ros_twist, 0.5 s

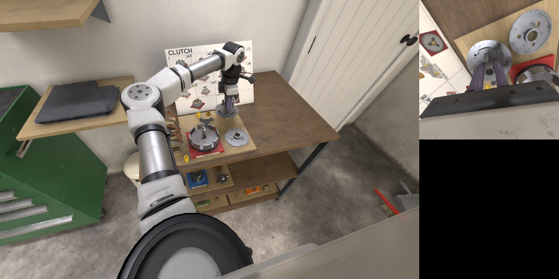R 789 -272 103, 1 0 -100, -98 17 -1, 23. Camera 243 -23 582, 61 -18 -77, -29 -96 0

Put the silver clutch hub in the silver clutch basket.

twist: {linear: {x: -0.136, y: 0.174, z: 0.087}, angular: {x: 0.00, y: 0.00, z: -0.48}}
gripper: {position: 0.000}
